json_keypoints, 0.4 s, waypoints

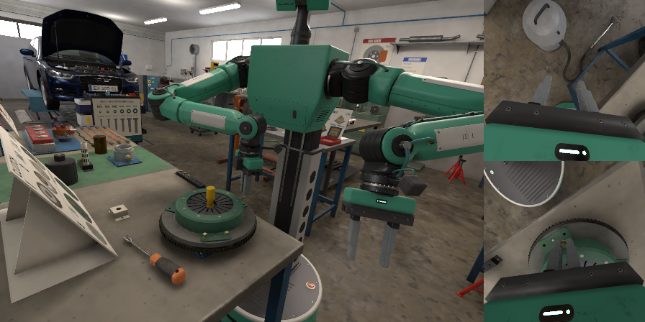R 391 72 107, 0 -1 -100, 45 89 -1, 9. L 499 456 153, 30 15 -94, 43 -90 -1, 46. Base. Camera 948 489 445, -74 -59 -33, -64 76 9
{"right": {"points": [391.0, 72.9, 227.3, 384.2, 59.4, 107.4, 397.2, 85.1, 107.2]}, "left": {"points": [462.2, 437.6, 265.6, 512.7, 425.9, 152.4, 484.5, 485.6, 152.9]}, "base": [0.0, 0.0, 0.000]}

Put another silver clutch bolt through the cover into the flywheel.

{"right": {"points": [391.4, 73.6, 209.8, 387.0, 63.8, 89.8, 395.9, 81.7, 89.7]}, "left": {"points": [462.2, 437.0, 265.8, 512.7, 425.4, 152.7, 484.5, 485.1, 153.2]}, "base": [-0.1, -0.2, 0.000]}
